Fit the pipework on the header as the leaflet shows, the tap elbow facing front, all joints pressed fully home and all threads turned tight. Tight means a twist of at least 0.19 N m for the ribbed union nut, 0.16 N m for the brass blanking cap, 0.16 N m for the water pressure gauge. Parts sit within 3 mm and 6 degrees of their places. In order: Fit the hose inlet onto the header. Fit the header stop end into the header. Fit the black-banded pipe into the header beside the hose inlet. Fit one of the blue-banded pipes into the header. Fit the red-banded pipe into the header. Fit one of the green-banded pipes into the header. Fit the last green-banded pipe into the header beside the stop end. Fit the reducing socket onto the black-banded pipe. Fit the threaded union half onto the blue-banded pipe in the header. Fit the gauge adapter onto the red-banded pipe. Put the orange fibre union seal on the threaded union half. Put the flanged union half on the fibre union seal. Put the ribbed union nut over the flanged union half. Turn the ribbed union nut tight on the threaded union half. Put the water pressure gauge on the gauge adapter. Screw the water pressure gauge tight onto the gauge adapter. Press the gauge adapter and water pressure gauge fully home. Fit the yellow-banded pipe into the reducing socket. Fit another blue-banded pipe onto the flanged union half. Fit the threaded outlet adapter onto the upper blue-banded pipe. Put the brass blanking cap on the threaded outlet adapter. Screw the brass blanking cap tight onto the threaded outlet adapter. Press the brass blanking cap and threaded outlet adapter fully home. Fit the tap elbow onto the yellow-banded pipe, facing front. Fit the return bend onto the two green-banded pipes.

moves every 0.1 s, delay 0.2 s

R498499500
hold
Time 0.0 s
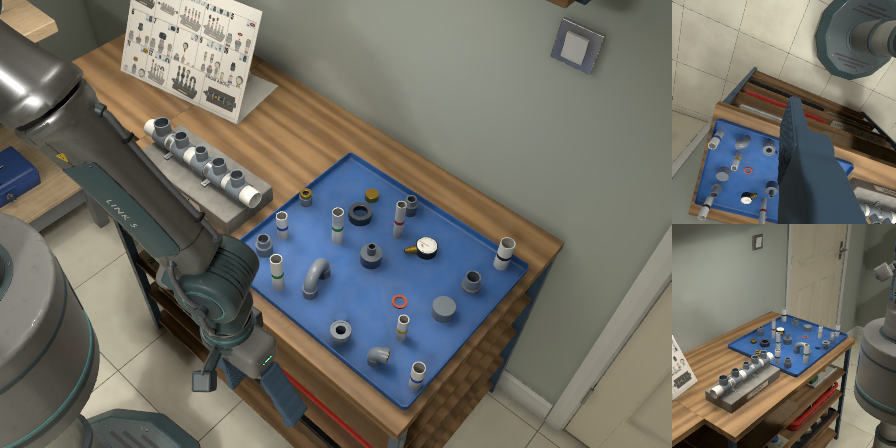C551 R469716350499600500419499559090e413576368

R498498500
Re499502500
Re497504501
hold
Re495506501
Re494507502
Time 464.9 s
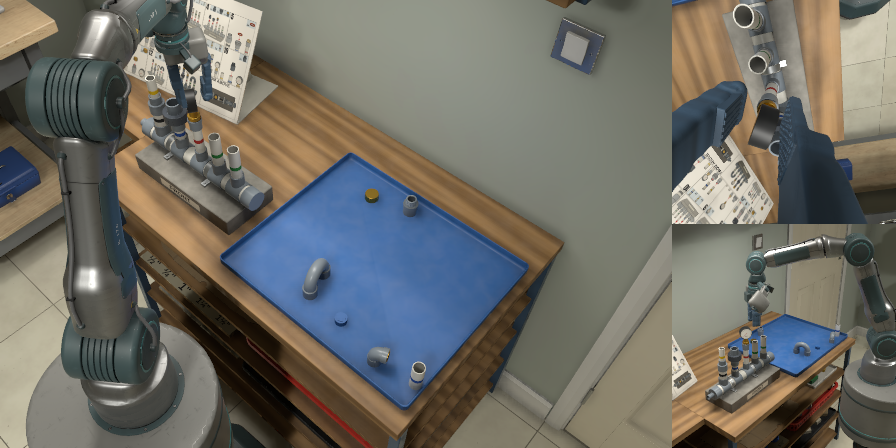C551 R431728507500600500406500466033e418644415

R539516456
R539516456
R539516456500500499500
R539516456
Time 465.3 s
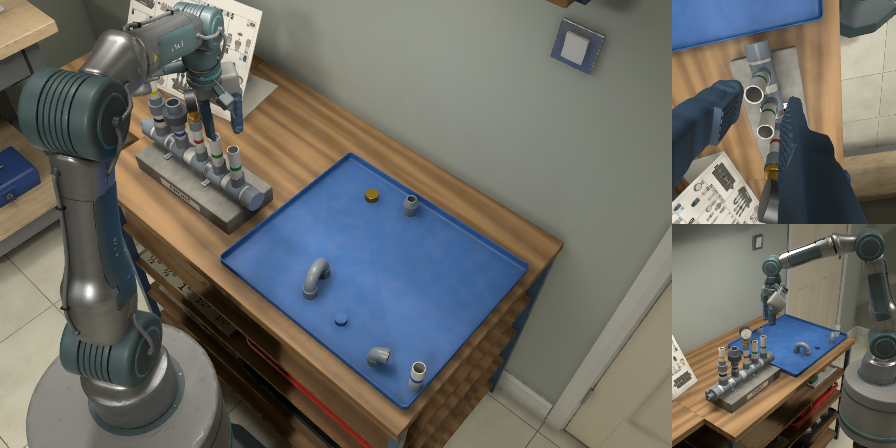C551 R446735490499600500406499465036e420641404

R539516456499499499500
R539516456
R539517456
R539517456
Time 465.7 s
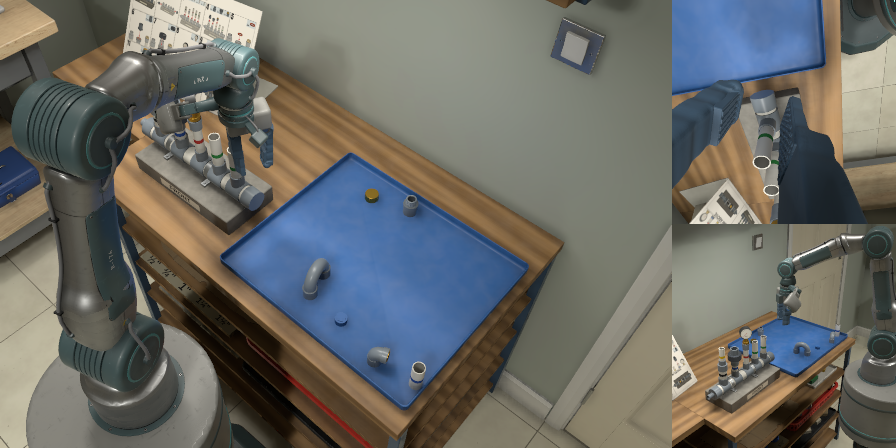C551 R462742473499600500407499464036e422639396

R539516456
R539516457500499499500
R539517457
R539517457
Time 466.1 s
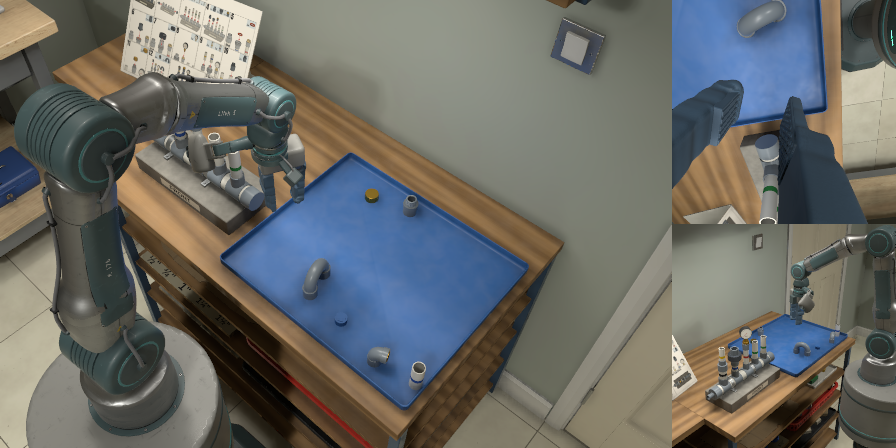C551 R477750456499600500407499464036e424639392

R539517456
R539516457499500498500
R539517457499499498503
R539517457
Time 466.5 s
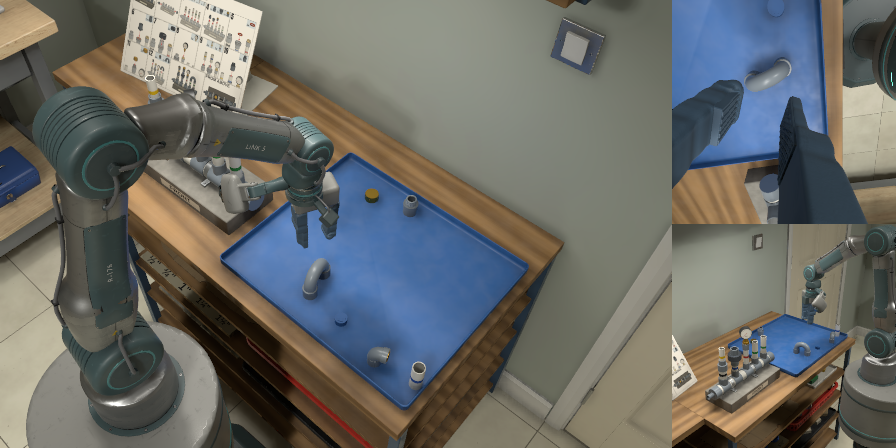C551 R493757439499600501407499463036e430639391

R539517457
R539517457
R539517457
R540516457
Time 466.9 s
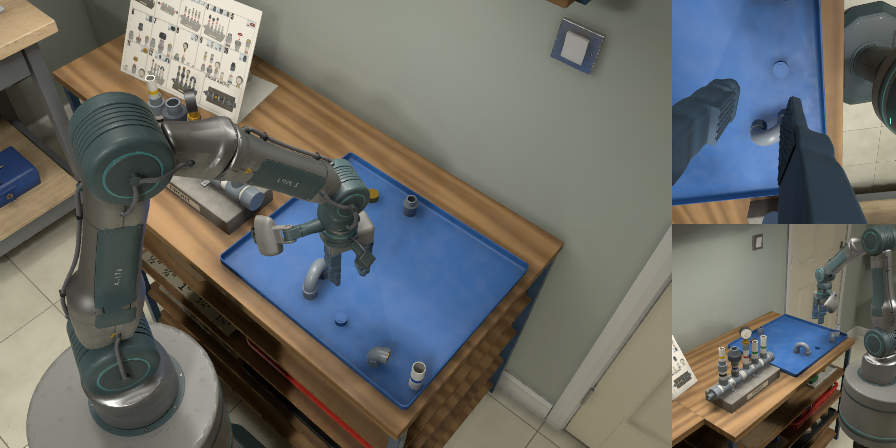C551 R508764422499600501407499462039e440641391

R540516457499499499500
R540517457
R539517457
R538517458
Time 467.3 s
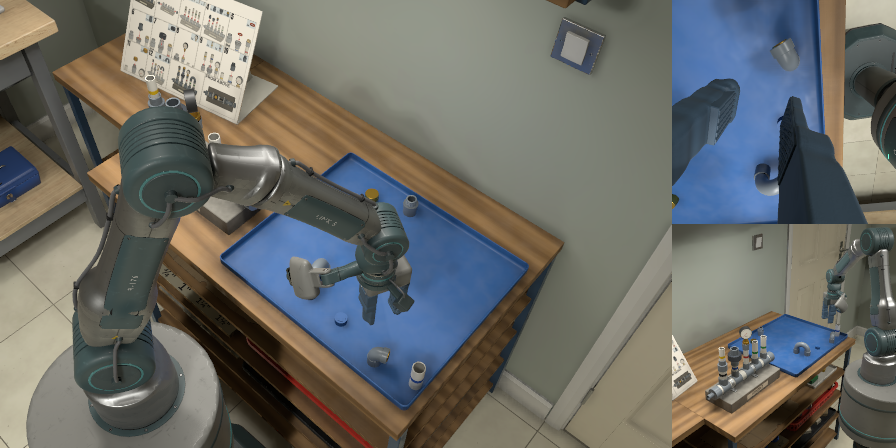C551 R524771405499600501408499461039e453646388

R536516460
R526517471
R515516483
R506510495
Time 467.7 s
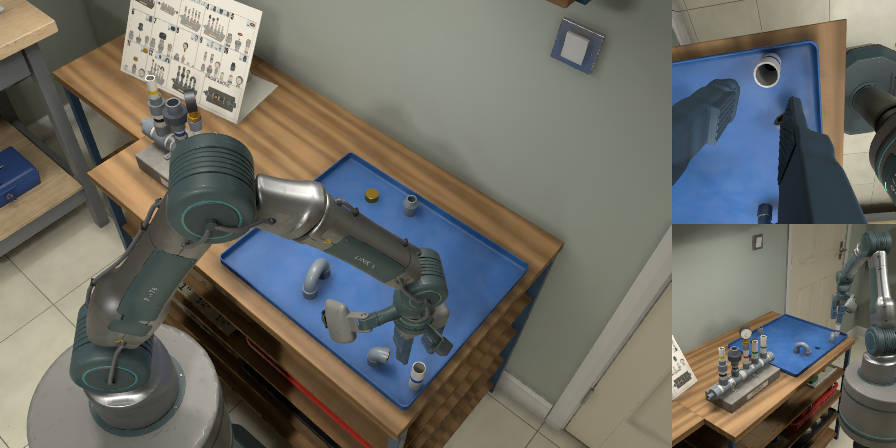C551 R538778390499600501408499461039e466652383

hold
hold
hold
hold
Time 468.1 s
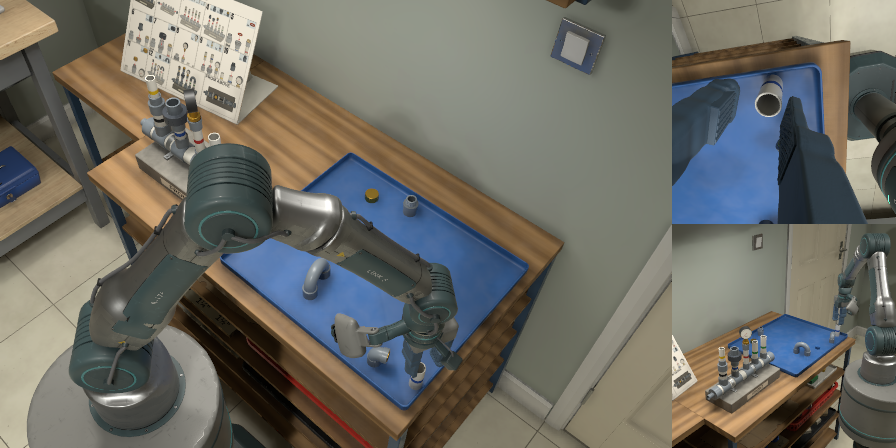C551 R539781388499600500408500461039e468654383

hold
hold
R498499501
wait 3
R499503500
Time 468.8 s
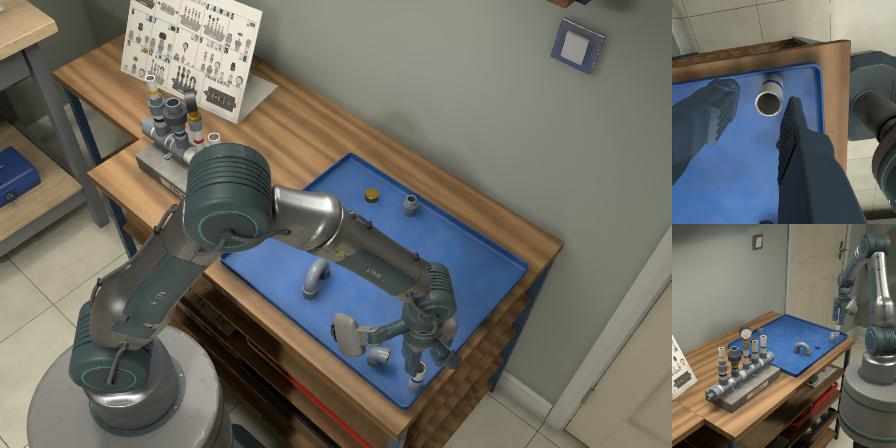C551 R539781389500600500408500461039e468654383

R498509500500499500500
R499518501
R499522501
R500520501
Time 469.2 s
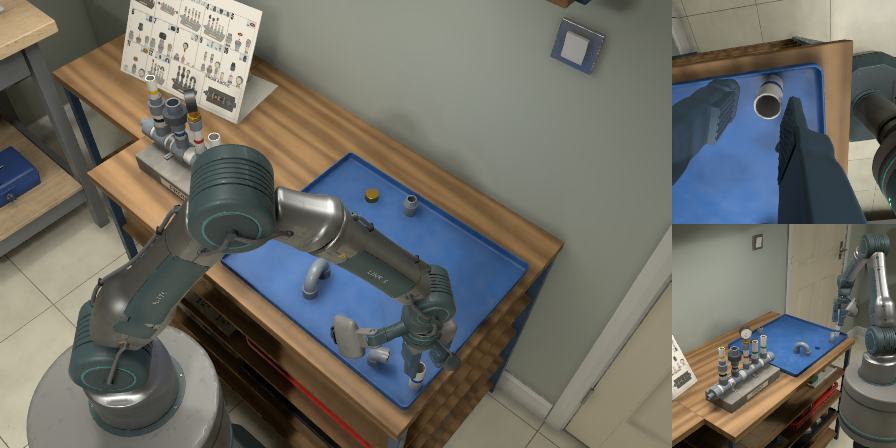C551 R539785389499600500408500460039e471655383

R500513500
R500505500
R499501500
R498499500
